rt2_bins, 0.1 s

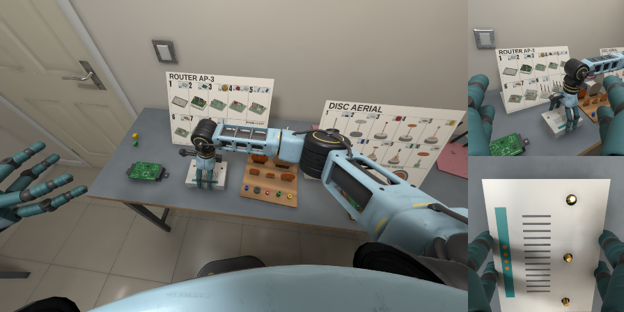R 465 46 885, 3 11 -99, 97 -23 1, 102, tips 19 -58 132, 19 60 132, -19 60 132, -19 -59 132. L 336 302 1181, 71 -70 -7, -70 -71 7, 112, tips 19 66 131, 19 -66 131, -19 -66 131, -19 66 131. Base. Camera 119 -10 1459, 58 -8 -81, -14 -99 0

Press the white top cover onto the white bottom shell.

0 128 128 133 128 128 128 56 128 128 128 128 128 128 128 128 128 128 128 128 128 128 128 128 128 128 0 128 128 128 128 128 128 128 128 128 128 128 128 128 128 128
